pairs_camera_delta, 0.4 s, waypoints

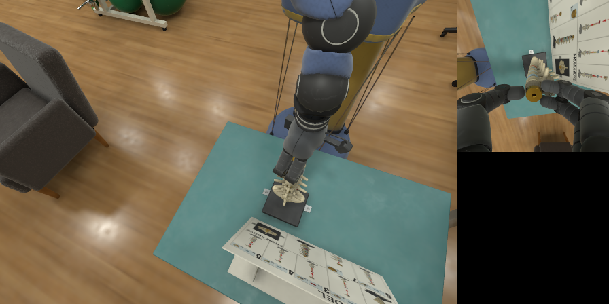R 175 25 616, 11 48 87, -61 72 -32, 25, tips 0 -25 158, 15 23 160, -15 23 160. Base. Camera 871, -11 -48 -87

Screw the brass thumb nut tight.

position x=+0 y=+0 z=+0 rotation rx=+0.0 ry=+0.2 rz=+0.0 grip=-7 thumb thumb_x=+0 thumb_y=+5 thumb_z=+0 index index_x=+0 index_y=-5 index_z=+0 middle middle_x=+0 middle_y=-5 middle_z=+0 | base forward=+0 left=+0 turn_left=+0.0
